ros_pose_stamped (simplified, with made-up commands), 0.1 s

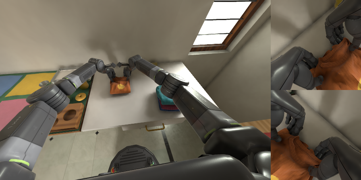R 674 -18 849, -15 14 -98, 96 25 -12, 30, tips 15 23 124, 21 69 125, 4 68 125, -13 67 122, -28 72 109. L 671 93 849, -16 -14 -98, -96 26 12, 26, tips 15 -25 124, 21 -64 126, 4 -68 125, -13 -68 121, -28 -69 109. Base. Head -8 48. Camera 91 -10 1382, 63 -9 -77, -14 -99 1
right_pose: {position: {x: 0.6735, y: -0.0180, z: 0.8486}, orientation: {x: -0.612, y: -0.784, z: -0.006, w: 0.103}}
right_gripper: {position: 0.0301}
right_thumb: {thumb_x: 0.0154, thumb_y: 0.0233, thumb_z: 0.1241}
right_index: {index_x: 0.0207, index_y: 0.0691, index_z: 0.1252}
right_middle: {middle_x: 0.0040, middle_y: 0.0677, middle_z: 0.1251}
right_ring: {ring_x: -0.0128, ring_y: 0.0671, ring_z: 0.1220}
right_little: {little_x: -0.0277, little_y: 0.0721, little_z: 0.1094}
left_pose: {position: {x: 0.6706, y: 0.0931, z: 0.8492}, orientation: {x: 0.609, y: -0.786, z: 0.007, w: 0.105}}
left_gripper: {position: 0.0263}
left_thumb: {thumb_x: 0.0154, thumb_y: -0.0247, thumb_z: 0.1244}
left_index: {index_x: 0.0210, index_y: -0.0636, index_z: 0.1256}
left_middle: {middle_x: 0.0042, middle_y: -0.0684, middle_z: 0.1255}
left_ring: {ring_x: -0.0129, ring_y: -0.0684, ring_z: 0.1214}
left_little: {little_x: -0.0279, little_y: -0.0695, little_z: 0.1091}
base: {forward: 0.0000, left: 0.0000, turn_left: 0.000}
head: {pan: -0.140, tilt: 0.837}

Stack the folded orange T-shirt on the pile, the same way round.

right_pose: {position: {x: 0.6705, y: -0.0184, z: 0.8482}, orientation: {x: -0.612, y: -0.783, z: 0.005, w: 0.112}}
right_gripper: {position: 0.0237}
right_thumb: {thumb_x: 0.0149, thumb_y: 0.0263, thumb_z: 0.1240}
right_index: {index_x: 0.0207, index_y: 0.0652, index_z: 0.1252}
right_middle: {middle_x: 0.0040, middle_y: 0.0627, middle_z: 0.1251}
right_ring: {ring_x: -0.0128, ring_y: 0.0611, ring_z: 0.1220}
right_little: {little_x: -0.0277, little_y: 0.0671, little_z: 0.1094}
left_pose: {position: {x: 0.6680, y: 0.0931, z: 0.8488}, orientation: {x: 0.609, y: -0.785, z: -0.006, w: 0.112}}
left_gripper: {position: 0.0180}
left_thumb: {thumb_x: 0.0154, thumb_y: -0.0287, thumb_z: 0.1244}
left_index: {index_x: 0.0210, index_y: -0.0576, index_z: 0.1256}
left_middle: {middle_x: 0.0042, middle_y: -0.0634, middle_z: 0.1255}
left_ring: {ring_x: -0.0129, ring_y: -0.0633, ring_z: 0.1214}
left_little: {little_x: -0.0279, little_y: -0.0645, little_z: 0.1091}
